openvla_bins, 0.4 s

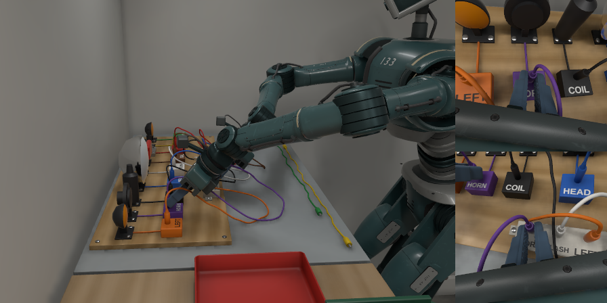R -43 74 1221, -65 76 -6, -41 -28 87, 11. L -129 114 1091, -69 64 34, 18 -30 94, 11. Base. Camera 494, 0 -95 -30

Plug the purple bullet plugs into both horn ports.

128 128 128 128 128 129 49 128 128 128 128 128 129 61 128 128 128
